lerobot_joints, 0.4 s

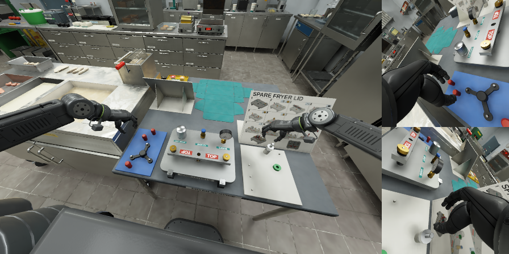R joints 82 61 -99 82 120 -48 -56, 552 -295 944, 0 1 -100, 48 88 1, 39, tips 13 13 105, 19 65 105, 6 65 105, -9 34 56, -18 33 50. L joints 111 90 -120 117 93 -46 -11, 441 349 1004, -1 0 -100, -82 57 1, 35, tips 13 -15 104, 20 -63 106, 5 -63 105, -8 -34 55, -18 -33 50. Torso joints 770. Base. Camera 130 14 1437, 64 12 -76, 18 -98 0
{"right_j1.pos": 82.0, "right_j2.pos": 60.7, "right_j3.pos": -98.5, "right_j4.pos": 81.7, "right_j5.pos": 119.9, "right_j6.pos": -48.2, "right_j7.pos": -55.8, "right_grip.pos": 49, "right_thumb_x.pos": 12.6, "right_thumb_y.pos": 13.0, "right_thumb_z.pos": 104.7, "right_index_x.pos": 19.4, "right_index_y.pos": 64.7, "right_index_z.pos": 105.5, "right_middle_x.pos": 5.6, "right_middle_y.pos": 65.3, "right_middle_z.pos": 105.4, "right_ring_x.pos": -8.6, "right_ring_y.pos": 33.6, "right_ring_z.pos": 55.6, "right_little_x.pos": -18.2, "right_little_y.pos": 32.6, "right_little_z.pos": 50.2, "left_j1.pos": 110.9, "left_j2.pos": 90.4, "left_j3.pos": -119.9, "left_j4.pos": 116.7, "left_j5.pos": 92.8, "left_j6.pos": -45.9, "left_j7.pos": -11.2, "left_grip.pos": 44, "left_thumb_x.pos": 13.1, "left_thumb_y.pos": -15.2, "left_thumb_z.pos": 104.3, "left_index_x.pos": 20.1, "left_index_y.pos": -63.1, "left_index_z.pos": 105.5, "left_middle_x.pos": 4.7, "left_middle_y.pos": -62.9, "left_middle_z.pos": 105.2, "left_ring_x.pos": -8.2, "left_ring_y.pos": -33.5, "left_ring_z.pos": 55.4, "left_little_x.pos": -18.0, "left_little_y.pos": -32.8, "left_little_z.pos": 50.1, "t1.pos": 770.2, "forward.pos": 0.0, "left.pos": 0.0, "turn_left.pos": 0.0}

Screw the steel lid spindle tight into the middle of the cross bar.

{"right_j1.pos": 77.5, "right_j2.pos": 58.4, "right_j3.pos": -94.4, "right_j4.pos": 70.0, "right_j5.pos": 126.3, "right_j6.pos": -58.7, "right_j7.pos": -75.5, "right_grip.pos": 48, "right_thumb_x.pos": 12.7, "right_thumb_y.pos": 13.1, "right_thumb_z.pos": 104.8, "right_index_x.pos": 19.4, "right_index_y.pos": 64.7, "right_index_z.pos": 105.5, "right_middle_x.pos": 5.6, "right_middle_y.pos": 65.0, "right_middle_z.pos": 104.6, "right_ring_x.pos": -8.6, "right_ring_y.pos": 33.7, "right_ring_z.pos": 55.7, "right_little_x.pos": -18.0, "right_little_y.pos": 32.5, "right_little_z.pos": 50.3, "left_j1.pos": 110.9, "left_j2.pos": 90.5, "left_j3.pos": -119.9, "left_j4.pos": 116.7, "left_j5.pos": 92.7, "left_j6.pos": -45.9, "left_j7.pos": -11.2, "left_grip.pos": 44, "left_thumb_x.pos": 13.4, "left_thumb_y.pos": -15.4, "left_thumb_z.pos": 104.3, "left_index_x.pos": 20.2, "left_index_y.pos": -63.4, "left_index_z.pos": 105.5, "left_middle_x.pos": 4.7, "left_middle_y.pos": -62.9, "left_middle_z.pos": 105.2, "left_ring_x.pos": -8.2, "left_ring_y.pos": -33.6, "left_ring_z.pos": 55.5, "left_little_x.pos": -17.8, "left_little_y.pos": -32.9, "left_little_z.pos": 50.4, "t1.pos": 770.2, "forward.pos": 0.0, "left.pos": 0.0, "turn_left.pos": 0.0}
